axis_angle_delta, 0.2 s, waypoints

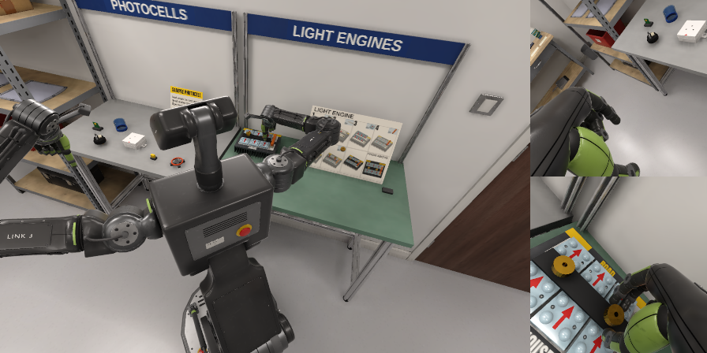R 520 -461 82, -1 -1 -100, 85 -53 0, 29, tips 15 25 124, 24 69 125, 6 69 125, -10 40 62, -21 39 56. L 379 331 334, 0 0 -100, -95 -32 1, 36, tips 15 -12 124, 15 -82 125, 6 -43 74, -10 -40 66, -22 -39 59. Base. Camera -421 117 870, 60 -38 -70, -49 -87 5

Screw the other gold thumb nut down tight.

right position: 0.0 -0.1 0.0; rotation: 0.03 0.00 1.00 21.2; gripper: 2.9; thumb: 0.0 0.0 0.0; index: 0.0 -0.1 0.0; middle: 0.0 0.0 0.0; ring: 0.0 -0.1 0.2; little: 0.0 0.0 0.1
left position: 0.0 0.0 0.0; rotation: 0.17 0.96 0.23 0.1; gripper: 3.6; index: 0.0 0.0 0.0; middle: 0.0 0.0 0.0; ring: 0.0 0.0 0.0; little: 0.0 0.0 0.0
base: 0.0 0.0 0.0
